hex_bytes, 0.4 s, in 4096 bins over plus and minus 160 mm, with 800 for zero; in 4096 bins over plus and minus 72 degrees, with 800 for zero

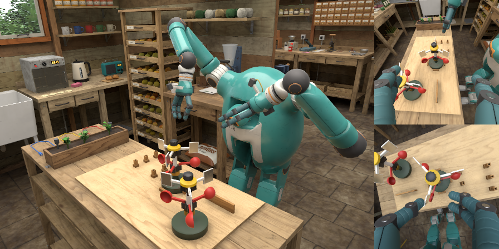R -38 399 1131, -15 95 -29, -56 16 82, 44, tips 0 -31 145, 12 30 146, -12 30 146. L 157 332 899, -61 62 49, 69 11 71, 126, tips 0 75 145, 12 -74 147, -12 -74 147. Base. Camera 715, -1 36 93, 100 3 0

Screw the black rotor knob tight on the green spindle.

done
